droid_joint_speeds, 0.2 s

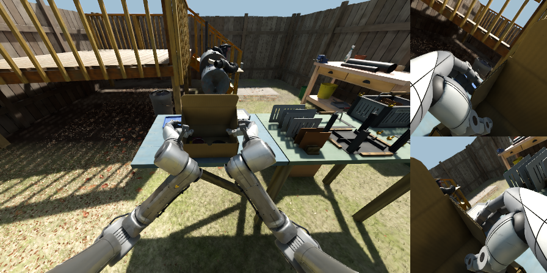R joints 28 13 -27 126 -22 -81 108, 659 -128 139, 77 54 -34, 60 -79 12, 48, tips 14 20 134, 25 84 136, 6 85 135, -12 82 131. L joints 32 12 -36 123 -30 -87 116, 653 85 138, 81 -48 -34, -55 -83 -13, 51, tips 14 -20 134, 25 -88 134, 6 -85 135, -12 -82 131. Torso joints 544. Base. Head 0 36. Camera 142 -1 459, 81 0 -58, 0 -100 0

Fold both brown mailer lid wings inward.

[0.04, 0.09, 0.14, 0.01, 0.17, 0.02, -0.05, 0.57, 0.000, 0.000, 0.000, 0.002, -0.010, 0.001, 0.004, -0.005, 0.000, 0.000, 0.000, 0.000, 0.03, 0.09, 0.13, 0.03, 0.14, 0.02, -0.05, 0.55, 0.000, 0.000, 0.000, -0.001, 0.019, 0.002, 0.005, 0.004, 0.000, 0.000, 0.000, 0.000, -0.001, 0.000, 0.000, 0.00, 0.00, 0.00]
